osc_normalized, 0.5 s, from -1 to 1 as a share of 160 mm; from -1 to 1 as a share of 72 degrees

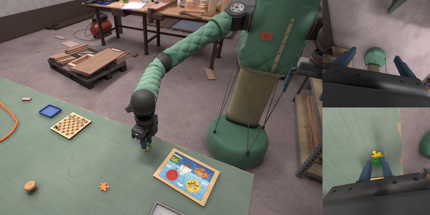R 966 -361 45, 0 0 -100, -100 3 0, 28. L 630 122 236, 0 0 -100, 0 -100 0, 110. Camera 1383 -84 637, -69 -35 -63, -45 89 0

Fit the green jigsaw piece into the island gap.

[-0.037, 0.626, -0.018, -0.003, -0.001, -0.071, 0.55, 0.001, 0.006, -0.002, 0.000, 0.000, 0.000, -1.00]
